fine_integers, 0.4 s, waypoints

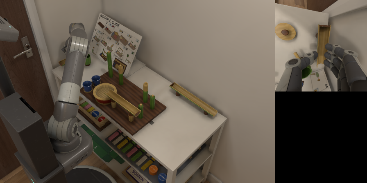R 525 604 96, 1 40 -91, 1 91 40, 20, tips 0 -22 176, 30 20 178, 0 21 178, -30 20 178. Base. Camera -287 -853 1371, 49 50 -71, 71 -70 0
52481,60394,9631,141,30651,6468,1951,0,-2230,17561,3034,2048,17794,0,2051,17784,-3034,2025,17800,0,0,0

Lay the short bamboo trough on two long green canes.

52365,60500,5368,-25,30657,6532,2021,0,-2274,17575,3034,2086,17784,0,2086,17767,-3034,2046,17829,14,1,-5
